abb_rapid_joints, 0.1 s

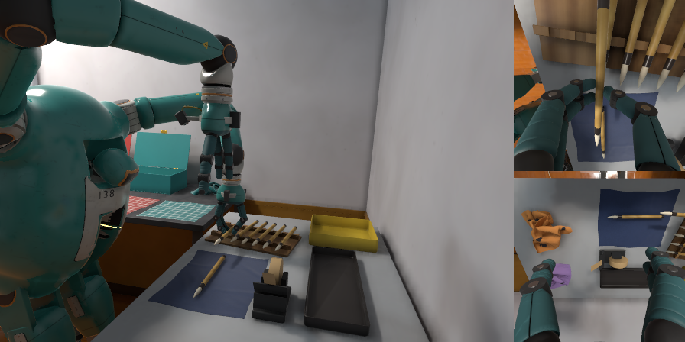R joints 121 63 -95 98 116 -85 -34, 464 -164 292, 0 0 -100, 0 100 0, 126, tips 0 -75 146, 12 74 147, -12 74 147. L joints 105 58 -110 111 -87 57 62, 421 173 65, 1 0 -100, 99 -14 1, 7, tips 0 13 145, 12 -12 146, -12 -11 147. Torso joints 476. Base. Camera 640 -789 420, -15 98 -17, 99 15 5
T_ROB_R: MoveAbsJ [121.3,62.6,-94.6,97.6,116.0,-84.7,-33.9], vmax, fine, tool0;
T_ROB_R: g_MoveTo 126.1;
T_ROB_R: Set_thumb [0.0,-74.9,145.6];
T_ROB_R: Set_index [11.5,73.6,146.7];
T_ROB_R: Set_middle [-11.5,73.6,146.7];
T_ROB_L: MoveAbsJ [105.1,58.2,-110.0,111.3,-86.9,56.8,62.4], vmax, fine, tool0;
T_ROB_L: g_MoveTo 7.4;
T_ROB_L: Set_thumb [0.0,12.7,145.4];
T_ROB_L: Set_index [11.5,-12.0,146.3];
T_ROB_L: Set_middle [-11.5,-11.5,146.6];
Set_torso [476.1];
Set_base [0.0,0.0,0.0];

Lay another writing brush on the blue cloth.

T_ROB_R: MoveAbsJ [121.2,62.6,-94.7,97.5,116.0,-84.6,-34.0], vmax, fine, tool0;
T_ROB_L: MoveAbsJ [105.3,50.7,-107.7,108.0,-85.9,58.1,68.3], vmax, fine, tool0;
T_ROB_L: g_MoveTo 0.0;
T_ROB_L: Set_thumb [0.0,3.3,141.7];
T_ROB_L: Set_index [11.5,-5.5,143.7];
T_ROB_L: Set_middle [-11.5,-5.1,144.1];
Set_base [-0.2,0.0,0.0];
